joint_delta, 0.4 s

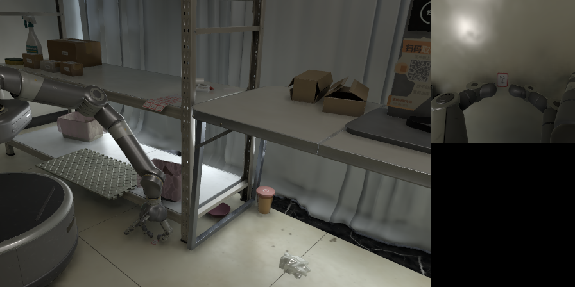R joints -38 104 -43 69 -79 -48 8, 601 78 19, 0 0 -100, -85 53 0, 21, tips 0 -24 158, 30 123 158, 0 20 159, -30 123 158. Torso joints 327. Camera 614 -1237 957, 17 92 -36, 99 -16 3

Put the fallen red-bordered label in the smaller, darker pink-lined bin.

R503508500489498502505504t500499501i500503498m500503501r500501499
